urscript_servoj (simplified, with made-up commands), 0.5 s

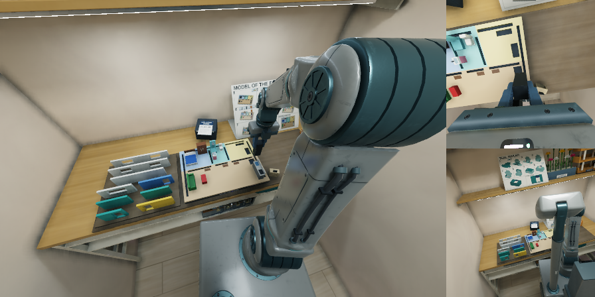R joints 8 5 0 123 0 52 -14, 426 -51 157, 1 0 -100, 10 -99 0, 27. Torso joints 497. Base. Camera 1 143 645, 65 -6 -76, -9 -100 0
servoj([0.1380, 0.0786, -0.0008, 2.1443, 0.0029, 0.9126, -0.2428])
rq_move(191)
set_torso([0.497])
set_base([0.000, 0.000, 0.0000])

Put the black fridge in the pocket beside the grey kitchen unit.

servoj([0.1278, 0.1679, 0.0120, 2.2206, 0.0046, 0.7474, -0.2981])
rq_move(209)
